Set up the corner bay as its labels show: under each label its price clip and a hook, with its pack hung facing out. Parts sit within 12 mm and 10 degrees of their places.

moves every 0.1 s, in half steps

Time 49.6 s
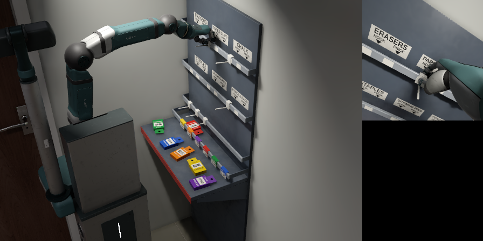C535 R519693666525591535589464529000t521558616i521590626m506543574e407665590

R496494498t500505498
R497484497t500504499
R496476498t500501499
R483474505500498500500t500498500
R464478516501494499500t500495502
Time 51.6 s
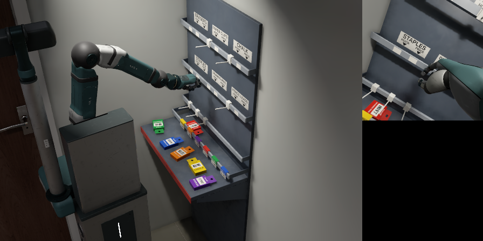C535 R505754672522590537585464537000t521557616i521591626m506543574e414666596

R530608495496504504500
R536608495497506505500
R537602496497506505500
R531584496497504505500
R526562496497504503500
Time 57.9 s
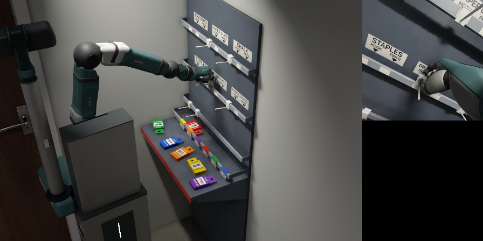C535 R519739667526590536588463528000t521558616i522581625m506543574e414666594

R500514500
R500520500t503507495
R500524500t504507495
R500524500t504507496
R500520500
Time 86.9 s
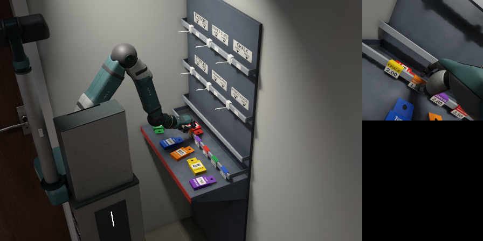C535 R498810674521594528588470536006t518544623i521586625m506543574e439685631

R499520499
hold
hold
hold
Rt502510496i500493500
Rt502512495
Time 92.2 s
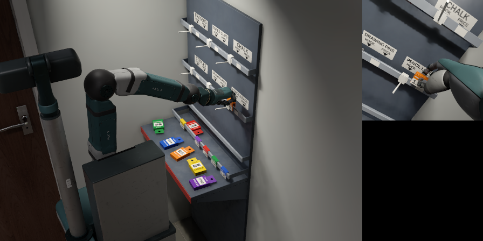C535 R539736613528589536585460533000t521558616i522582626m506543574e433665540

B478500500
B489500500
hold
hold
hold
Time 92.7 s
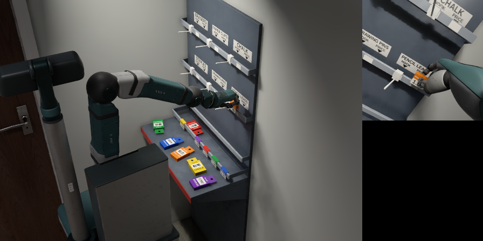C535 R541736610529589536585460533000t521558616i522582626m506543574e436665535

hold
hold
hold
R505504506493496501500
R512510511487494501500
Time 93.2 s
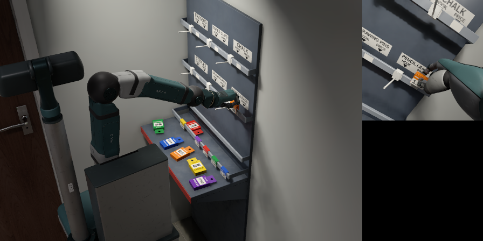C535 R542736611528590533585461535000t521558616i522582626m506543574e436665535

R516512512490494501500
R516508509496498501500
R512504505
R508504503
R504510502
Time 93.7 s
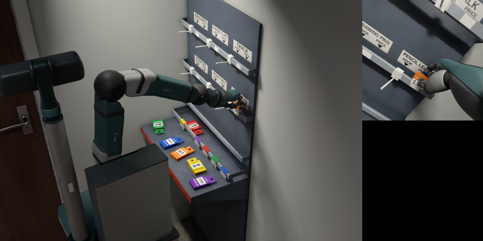C535 R545738613527591530585463538000t522558616i522582626m506543574e441665538

R500518500
R499524499
R499526499
R497522500
R497518500
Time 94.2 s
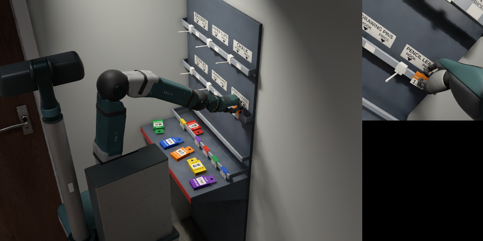C535 R544744612527591531585463538000t522558616i522582626m506543574e442666540

hold
hold
hold
R500500500t499498501i500507500
Rt498497502
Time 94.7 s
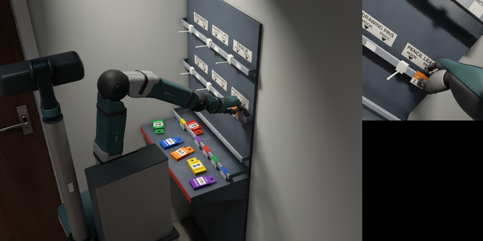C535 R544745612527591531585463538000t521558616i522585626m506543574e443666540

Ri499507500
Ri500507499
Rt500501499
Rt501502499i500502500
Rt501502499
hold
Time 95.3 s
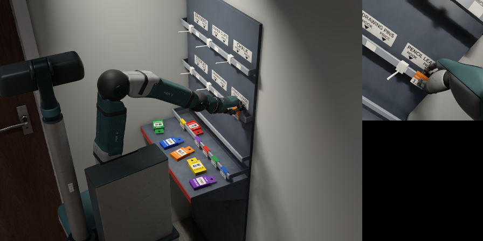C535 R544745612527591531585463538000t521557617i521593626m506543574e443666540

Rt501501499
hold
Rt500499500
Rt500497501
hold
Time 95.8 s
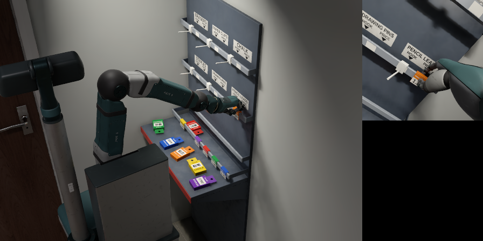C535 R544745612527591531585463538000t521555617i521593626m506543574e443666540

R496498498t500499500
R493496495
R493486495
R495478497t500502499
R486472491499500501500t500503499
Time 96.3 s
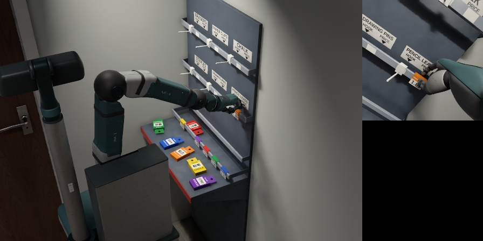C535 R543742611527591531585463538000t521556616i521593626m506543574e441665538

R473472482497500503500
R455496468495500507500t500501500
R447528459495502510500
R462564467495502507500t500500499
R483590481
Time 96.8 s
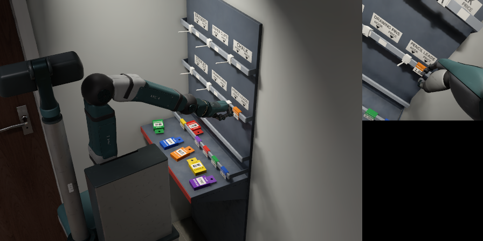C535 R532748603523594527587468538000t521558616i521593626m506543574e432665533

R498604491
R499606493499502501500
R498606491
R499604493t500499500
R499606493500502500500
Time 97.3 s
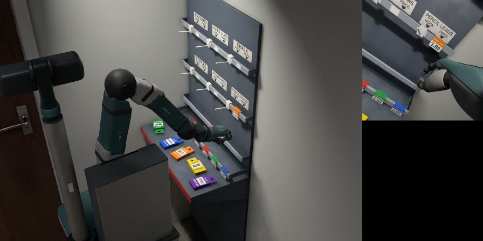C535 R532776601522594526587469538000t521557615i521593626m506543574e448667543

R499606493
R499604493
R498600491500502500500
R499582493
R500560494
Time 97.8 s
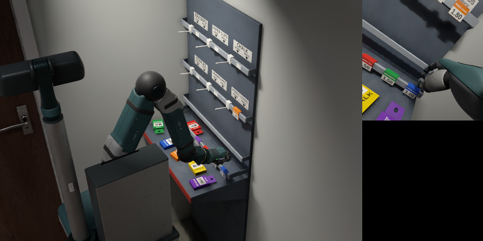C535 R532800600522594526588469536000t521557615i521593626m506543574e470676556

R500532497
R499512499
hold
hold
Rt499497501i500496500
Rt499495501
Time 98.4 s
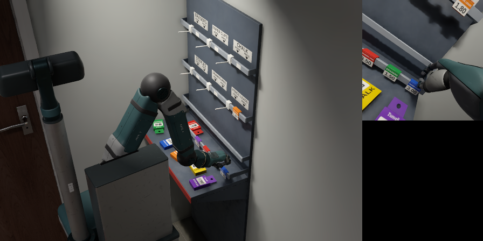C535 R532803599522594526588469536000t521556615i521592626m506543574e473679558

Rt499495502i500496500
Rt499495502i500497500
Rt500498501i500497500
Rt499497502
Rt499497503i500498500
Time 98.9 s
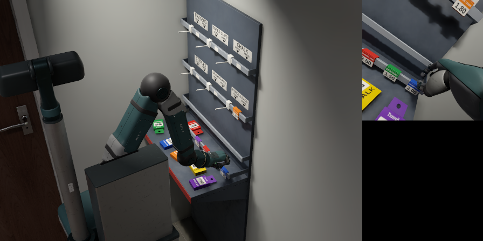C535 R532803599522594526588469536002t519548620i521586626m506543574e473679558

Rt499497503
Rt499497503
Rt499496503
hold
Rt500498501
R500502500
R506516500499500501500t500499500
R510532502
R507538502
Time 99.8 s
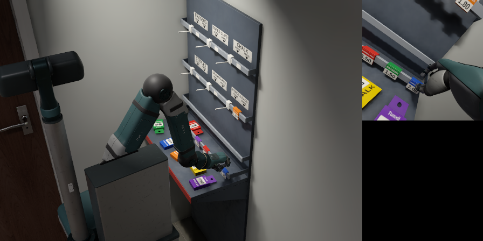C535 R533806600522594526588470537006t518543623i521585626m506543574e476681559

R503534500
R499520499
R500508500
hold
hold
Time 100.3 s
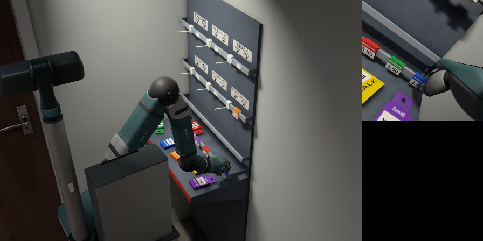C535 R533811600522594526588470537007t518543623i521585626m506543574e480685562

Rt502510496i500494500
Rt502512495i500493500
Rt502511495i500493500
Rt501507496i500493500
Rt501507496i500493500
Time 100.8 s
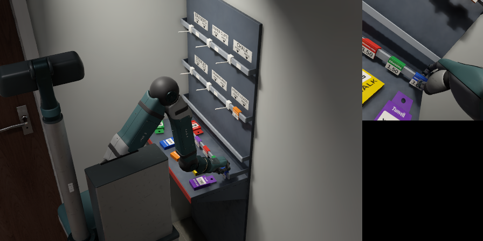C535 R533811600522594526588470537000t520554618i521579626m506543574e480685562

Rt502509494i500493499
Rt502512493
Rt502512492
Rt502511493
Rt502510494
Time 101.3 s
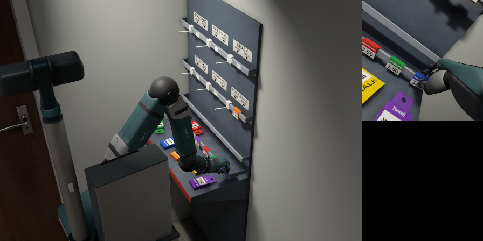C535 R533811600522594526588470537000t521556617i522580626m506543574e480685562

hold
hold
R500478500
R501456501
R501438501
R501428501501500499500
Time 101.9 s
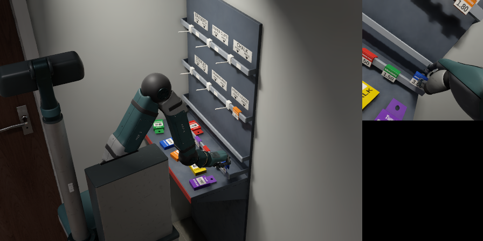C535 R533801600522594526588469537000t521557617i522581626m506543574e474680558

R500414503
R500400506501500499500
R501392507501500499500
R501392507503500497500
R501392507
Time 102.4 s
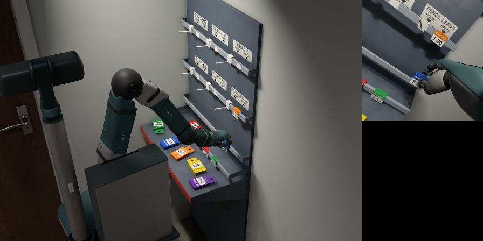C535 R533775601524593528587467536000t521557617i522581626m506543574e453668545

R501392507501500499500
R502392509501500499500
R502392509503500497500
R503392506
R503392506501500499500
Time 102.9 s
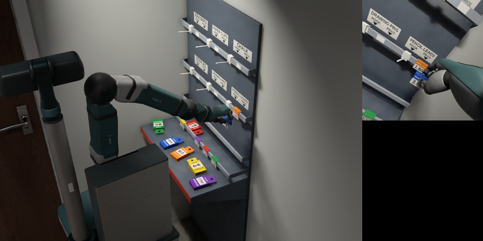C535 R534746603525592530587465536000t521557617i522581626m506543574e434665534

R501392507504500499500
R502394509
R502392509503500497500
R504392507
R503392506503500497500
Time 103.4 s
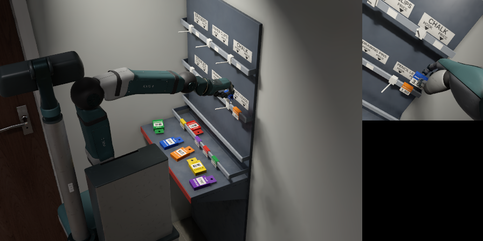C535 R535718605526591532586463535000t521557617i522581626m506543574e425665528

R501392507
R501394507503500497500
R504394507
R504394507501500499500
R501398507503500497500
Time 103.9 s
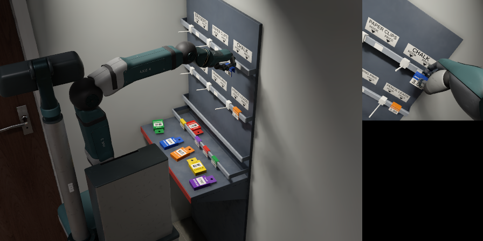C535 R535689607527590534585461534000t521557617i522581626m506543574e424666528

R500414506
R501436504
R501466504
R500488503
hold
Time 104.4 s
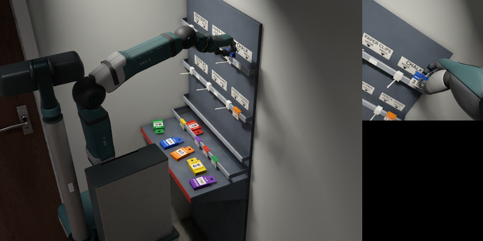C535 R535678607528589535585460534000t521557617i522581626m506543574e426665529

hold
B501500500
B508500500
B522500500
R498502504500500500500 B537500500
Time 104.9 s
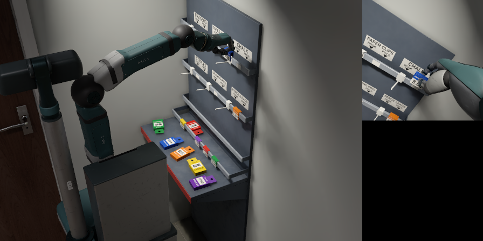C535 R533678612528589535585460534000t521557617i522581626m506543574e424665532

R497502508 B549500500
B557500499
B560500499
B557500499
B550500500
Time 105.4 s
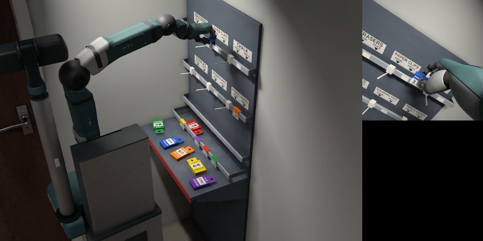C535 R518678638528589535585460534000t521557617i522581626m506543574e410665557

B538500500
B524500500
hold
hold
hold
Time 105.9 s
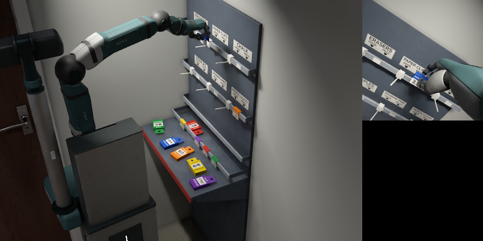C535 R514678644528589535585460534000t521557617i522581626m506543574e404665566

hold
hold
hold
hold
hold
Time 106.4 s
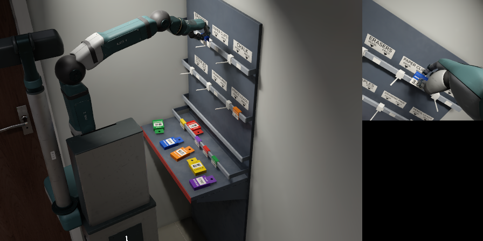C535 R514678645528589535585460534000t521557617i522581626m506543574e404665566

R516510509
R534520517
R544526522500502500500
R540524521
R522512510
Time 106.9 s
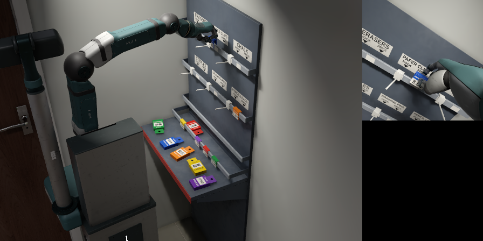C535 R522683649528589535586460533000t521557617i522581626m506543574e411665570

R508504503
hold
hold
R507508502502500496500
R515514505502500493500
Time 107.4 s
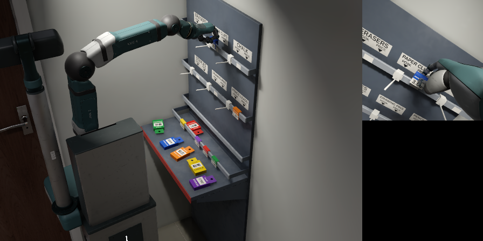C535 R523684650530589536585458533000t521557617i522581626m506543574e411665571

R519514507
R517510507
R512504505
R507504502
R504510502
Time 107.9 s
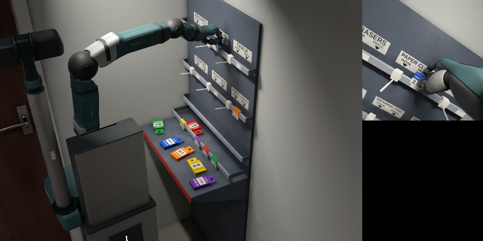C535 R527687651531588535584457533000t521557616i522581626m506543574e414665572

R501518501
R500524500
R499526499
R499522499
R500518500
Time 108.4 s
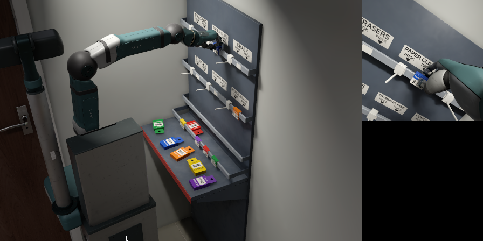C535 R526692651531588536584457533000t521557616i522581626m506543574e413665572

R500510500
hold
hold
hold
Rt501500500i500507500
Rt502500500
